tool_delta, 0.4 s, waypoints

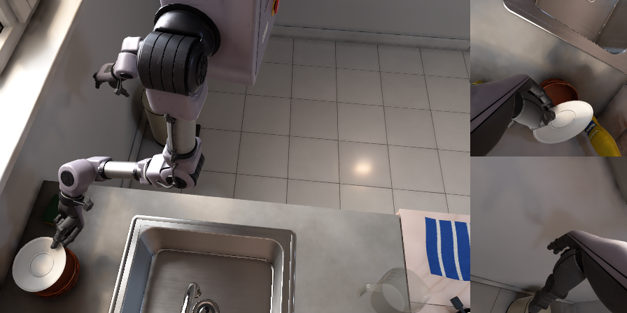R -459 1185 999, -3 98 18, -93 -9 36, 96, tips 15 -12 123, 26 105 124, 5 106 125, -16 106 122, -40 102 103. L -500 1110 367, -55 24 -80, -17 -97 -17, 0, tips 15 -43 123, 21 -55 124, 5 -55 124, -12 -43 56, -28 -41 50. Base. Camera 2104, 0 86 51, 100 0 0

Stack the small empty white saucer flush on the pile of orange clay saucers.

R500500500 L500467515510501500500t505475487i499512495m500507497r500500500l500500500
